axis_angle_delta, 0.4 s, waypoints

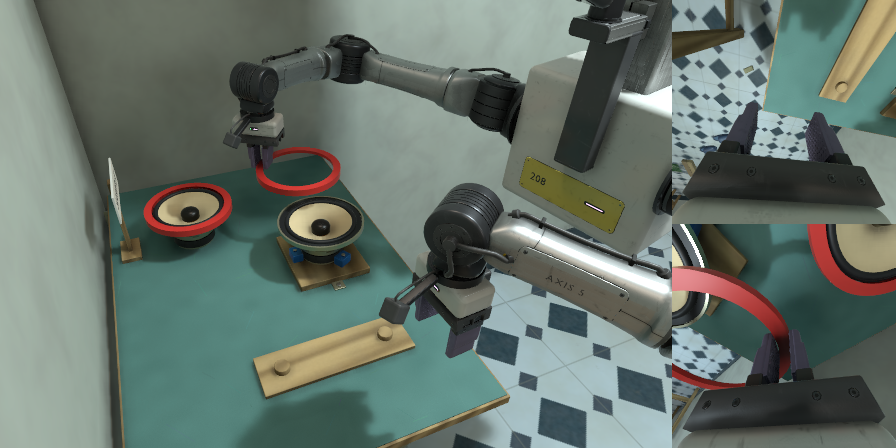R 499 -472 159, 0 -1 -100, 68 -73 1, 16. L 532 109 183, 0 0 -100, -15 -99 0, 60. Camera 907 388 688, -46 -65 -60, -82 57 0

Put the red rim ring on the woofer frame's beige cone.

right position: 0.8 9.1 -0.2; rotation: 0.03 0.01 -1.00 11.8; gripper: 0.0
left position: -2.5 -10.0 -0.2; rotation: -0.03 0.03 -1.00 9.9; gripper: 0.2
